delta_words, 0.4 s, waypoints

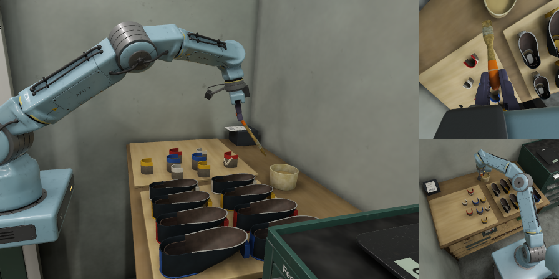R 106 187 950, 22 98 3, -1 3 -100, 16. Camera 416, 1 28 96, 100 -3 0

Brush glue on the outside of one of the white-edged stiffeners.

R right 48 down 26 near 65 tipnear 2 ccw 15 tipright 2 close 16
